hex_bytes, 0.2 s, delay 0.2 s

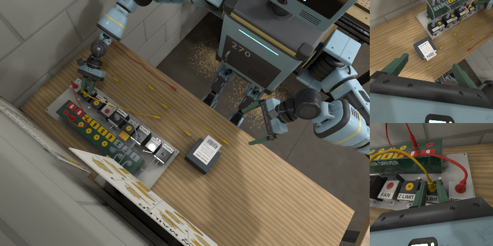R -387 1078 518, -33 53 -78, -92 -1 38, 25. L 285 808 274, -58 81 -8, -12 1 99, 110. Base. Camera 1140, 7 94 33, 100 -7 0

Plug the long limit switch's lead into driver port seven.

829800718800800800C63800800800800800800000800800800
